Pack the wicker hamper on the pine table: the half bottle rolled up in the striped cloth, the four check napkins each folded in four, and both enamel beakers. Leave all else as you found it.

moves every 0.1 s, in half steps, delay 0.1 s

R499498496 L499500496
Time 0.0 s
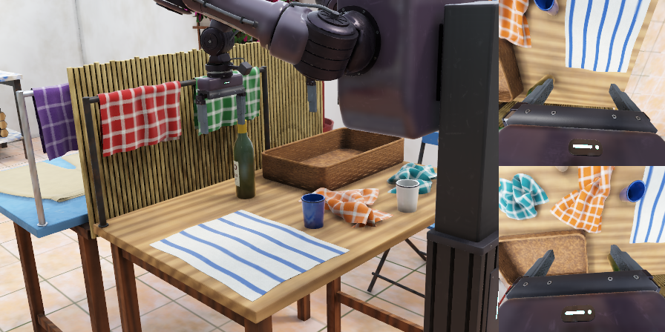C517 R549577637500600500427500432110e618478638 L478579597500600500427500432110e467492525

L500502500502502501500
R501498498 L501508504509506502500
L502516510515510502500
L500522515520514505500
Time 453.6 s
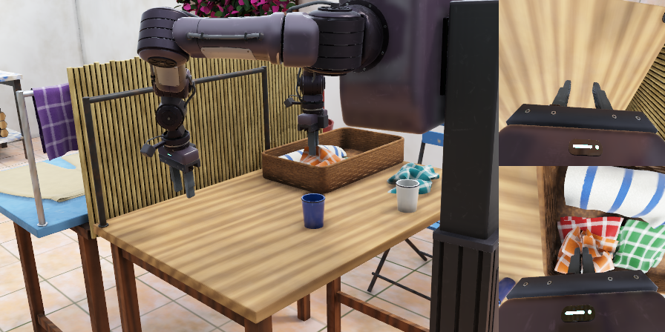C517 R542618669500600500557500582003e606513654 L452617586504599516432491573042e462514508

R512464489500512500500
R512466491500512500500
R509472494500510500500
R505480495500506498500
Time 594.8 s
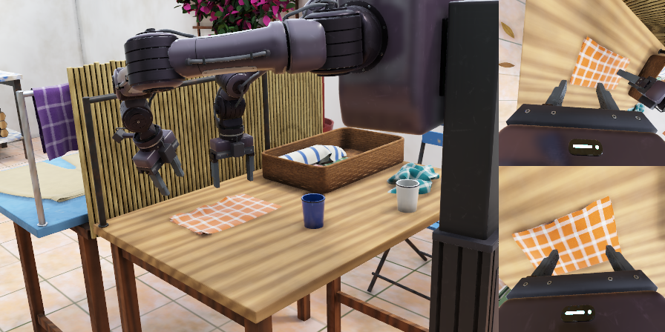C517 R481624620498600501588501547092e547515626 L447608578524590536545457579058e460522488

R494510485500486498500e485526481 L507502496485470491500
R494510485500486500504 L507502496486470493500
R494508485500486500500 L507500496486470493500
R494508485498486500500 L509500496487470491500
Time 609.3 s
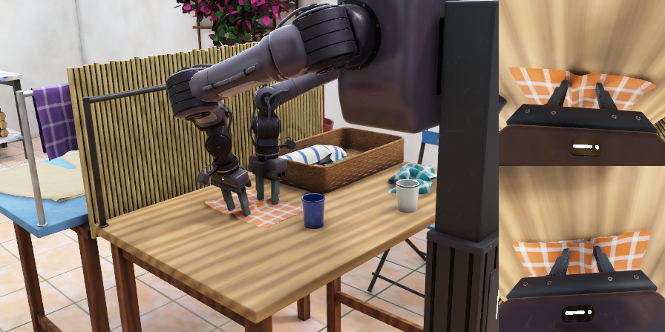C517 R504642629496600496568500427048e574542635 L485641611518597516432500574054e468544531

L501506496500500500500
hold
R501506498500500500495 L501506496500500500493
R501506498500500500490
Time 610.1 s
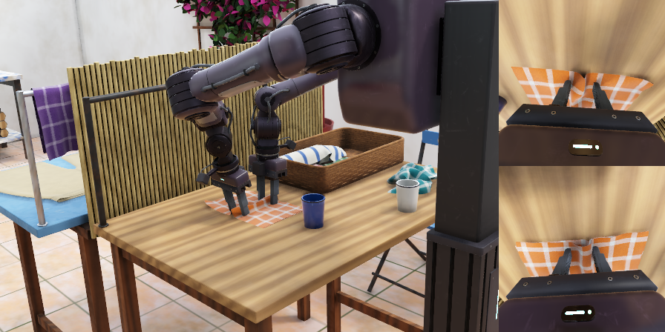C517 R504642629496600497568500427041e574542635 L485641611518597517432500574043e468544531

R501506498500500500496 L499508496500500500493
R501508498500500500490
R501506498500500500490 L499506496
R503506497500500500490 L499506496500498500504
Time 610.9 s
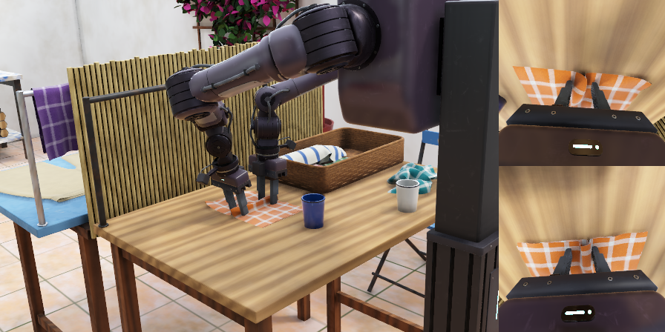C517 R504642629496600497568500427039e574542635 L485641611518597517432500573037e468544531

L499506496498500500493
L499506496498500500504
R501508498
L501506496500500500500
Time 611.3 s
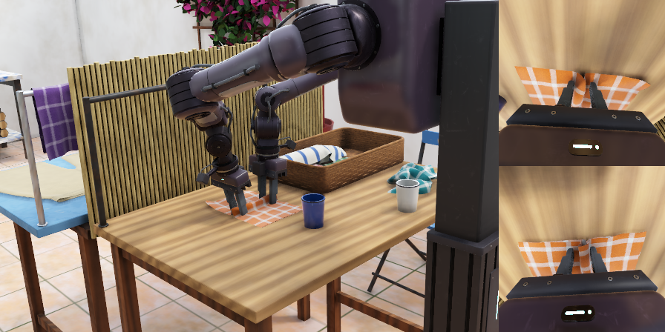C517 R504642629496600497568500427031e574542635 L485641611518597516432500573030e468544531

R501506498500500500490 L501508496500500500492
R501506498500500500490
R502506500500500500503
L499506496
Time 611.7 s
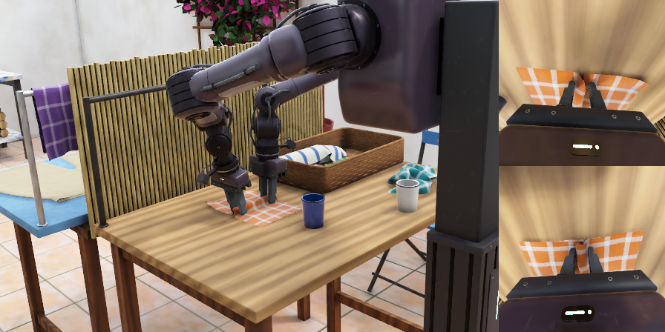C517 R504642629496600497568500427022e574542635 L485641611518597517432500574023e468544531

hold
L499508496
R502506500500500500493 L499508496500500500494
hold
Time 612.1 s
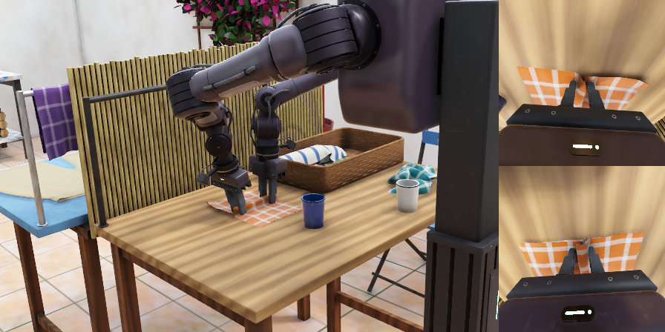C517 R504642629496600497568500427025e574542635 L485641611518597517432500574018e468544531

R501506498500500500491
hold
R502508500
hold
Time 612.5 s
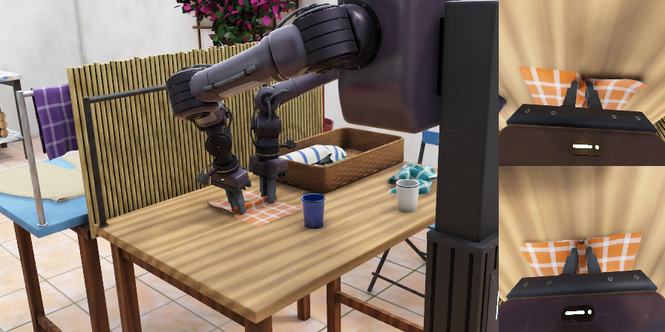C517 R505642629496600496568500427017e574542635 L485641611518597517432500574018e468544531

R500506500500500500494 L499506496500500500493
L499508496
hold
hold
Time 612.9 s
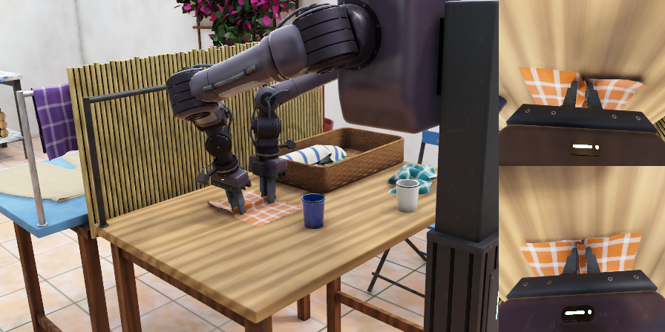C517 R504642629496600496568500427015e574542635 L485641611518597517432500574017e468544531

hold
hold
R502506500500500500490 L499508496498498500496
hold
L499510496500500500500
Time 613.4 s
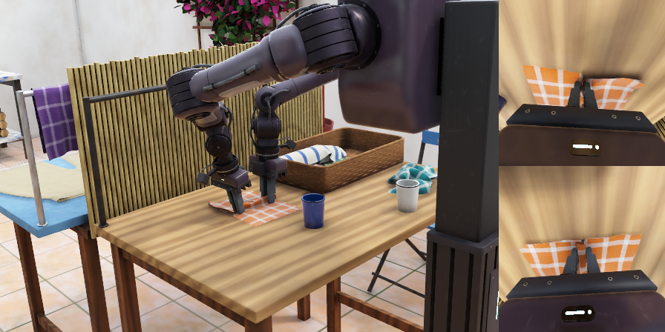C517 R505642629496600496568500427015e574542635 L485641611518597517432500573006e468544531

hold
R500506500500500500493 L499508496
hold
R500508500500500500493 L499508496500500500495
hold
R502506500
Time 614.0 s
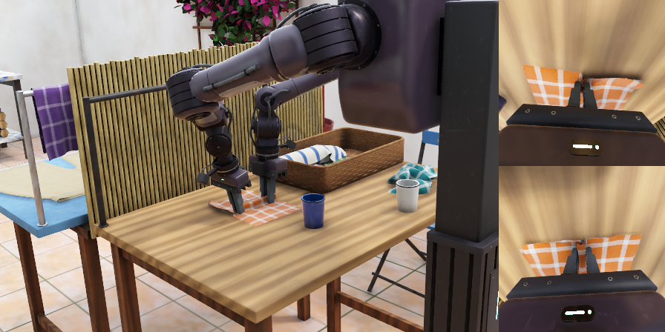C517 R504642629496600496568500427014e574542635 L485641611518597517432500574006e468544531

hold
hold
L499506494
hold
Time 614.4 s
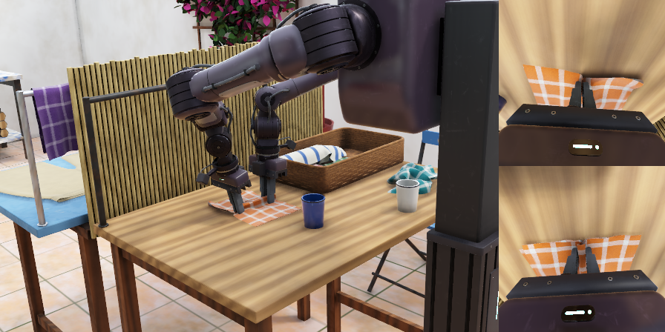C517 R504642629496600496568500427014e574542635 L485641611518597517432500574003e468545531

L499508496
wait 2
R502502500
R502498500500500500510
R499496502500500500508
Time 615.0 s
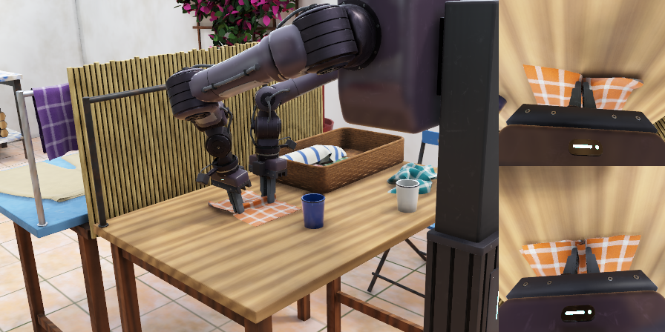C517 R505641629496600496568500427014e574542635 L485641611518597517432500574003e468545531

R495498503500500500517
R495500503
R495500503
hold
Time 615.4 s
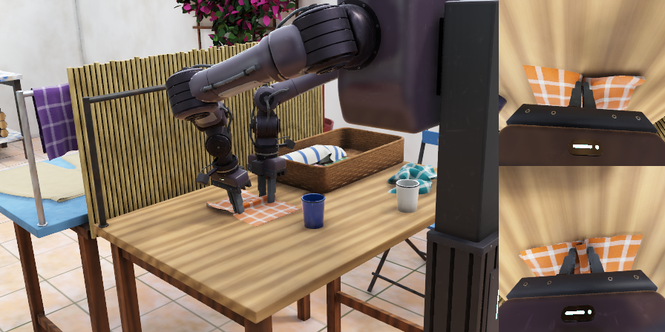C517 R504641630496600496568500427022e574542635 L485641611518597517432500574003e468544531

hold
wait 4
R500502498
R500506498
R501508496
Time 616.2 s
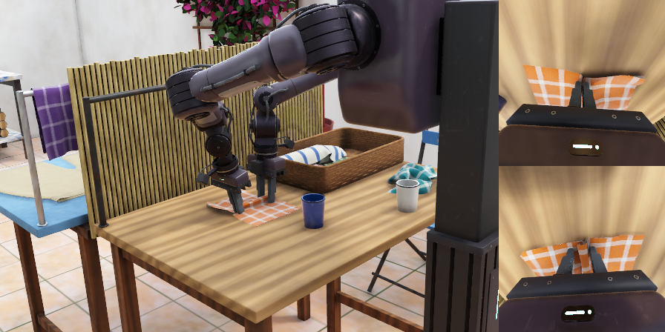C517 R503641630496600496568500427031e573542634 L485641611518597517432500574003e468544531

R501508498502500500490
R501506498500500500490
R501506498500500500490
hold
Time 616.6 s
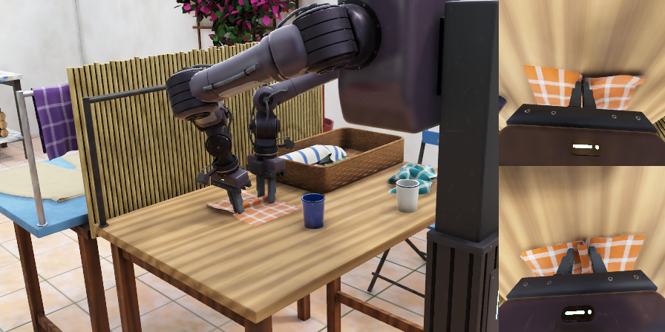C517 R503641630496600497568500427031e573542634 L485641611518597517432500574003e468544531

hold
R501506498500500500504
R501504498500500500496
hold
R500506498
hold
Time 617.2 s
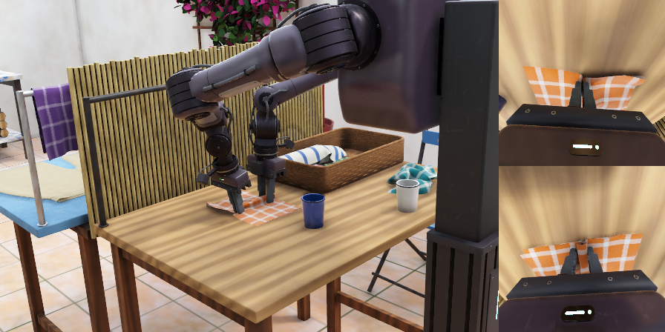C517 R503641630496600497568500427022e573542634 L485641611518597517432500574003e468545531

hold
hold
R501506498500500500492
hold
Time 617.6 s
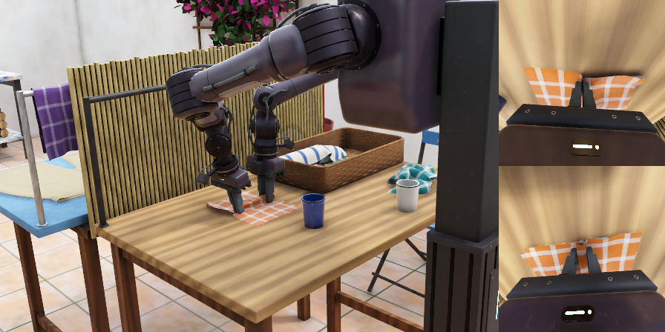C517 R503642630496600497568500427018e573542634 L485641611518597517432500574003e468545531

hold
hold
R501506498498500500493
R501508498
R501508498500500500500
